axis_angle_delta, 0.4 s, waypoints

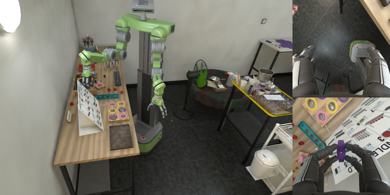R 593 -124 280, 0 -1 -100, 98 19 0, 16, tips 18 -16 146, 18 16 147, -18 16 147, -18 -17 147. L 397 429 143, 0 0 -100, 0 -100 0, 126, tips 18 74 147, 18 -74 147, -18 -74 147, -18 74 147. Base. Camera 1407 1015 1122, -67 -46 -58, -59 81 4

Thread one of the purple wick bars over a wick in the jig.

right position: -0.1 8.3 -5.6; rotation: 0.02 -0.01 1.00 14.0; gripper: 0.2; thumb: 0.0 0.3 -0.1; index: 0.0 -0.5 -0.2; middle: 0.0 -0.5 -0.1; ring: 0.0 0.5 -0.2
left position: 0.0 0.0 0.0
base: 0.0 0.0 0.0
